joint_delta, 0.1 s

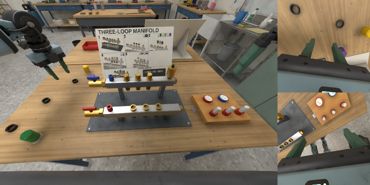R joints 149 64 -83 112 -64 114 -108, 402 -328 260, 0 1 -100, -29 -96 -1, 110. L joints 139 50 -105 75 -78 93 -91, 589 390 118, -1 0 -100, 90 -43 -1, 50. Torso joints 359. Base. Head 0 49. Camera 209 0 407, 66 0 -75, 0 -100 0

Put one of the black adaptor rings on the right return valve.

L456448497390491469526500
